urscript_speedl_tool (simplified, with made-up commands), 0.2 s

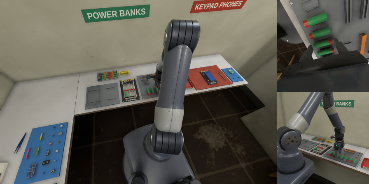R 153 706 503, 0 100 0, -20 0 98, 74. Base. Camera 1525, 0 83 56, 100 0 0

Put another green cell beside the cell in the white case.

speedl(in_tool([0.000, 0.003, 0.005, 0.00, 0.00, 0.00]), a=5)
rq_move(121)
set_base([0.000, 0.000, 0.00])
